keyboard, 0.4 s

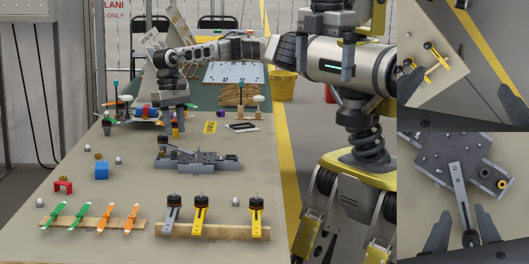R -67 530 1828, 13 98 -16, -76 -1 -65, 36. L 249 246 1274, 0 100 0, 58 0 -81, 110. Base. Camera 619, 0 28 96, 100 0 0

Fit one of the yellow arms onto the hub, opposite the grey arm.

R> r5
